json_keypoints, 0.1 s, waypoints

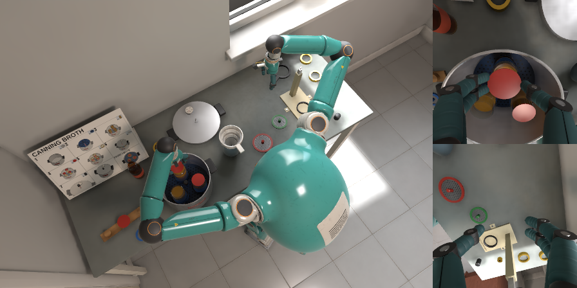R 383 -324 215, 0 0 -100, 81 -59 0, 69, tips 0 -44 145, 12 43 147, -12 43 147. L 440 244 140, 2 -1 -100, -31 -95 0, 51, tips 0 35 145, 12 -33 146, -12 -34 146. Base. Camera -45 428 1424, 30 -27 -92, -75 -66 -5
{"right": {"points": [383.2, -324.0, 334.5, 347.0, -297.5, 214.6, 419.3, -350.0, 214.5], "thumb": [0.0, -43.9, 145.3], "index": [11.5, 42.5, 146.5], "middle": [-11.5, 42.7, 146.6]}, "left": {"points": [437.9, 245.3, 260.0, 428.8, 210.2, 140.2, 451.1, 277.9, 139.9], "thumb": [0.0, 34.9, 145.3], "index": [11.5, -33.1, 146.4], "middle": [-11.5, -33.9, 146.2]}, "base": [0.0, 0.0, 0.000]}

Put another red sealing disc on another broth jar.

{"right": {"points": [382.7, -323.9, 334.4, 346.1, -297.3, 214.4, 419.3, -350.4, 214.4], "thumb": [0.0, -44.1, 145.3], "index": [11.5, 43.5, 146.4], "middle": [-11.5, 43.0, 146.6]}, "left": {"points": [434.5, 246.2, 242.9, 430.7, 216.5, 123.3, 448.3, 270.1, 122.7], "thumb": [0.0, 28.8, 144.6], "index": [11.5, -30.2, 146.5], "middle": [-11.5, -29.2, 145.5]}, "base": [0.0, 0.2, 0.000]}
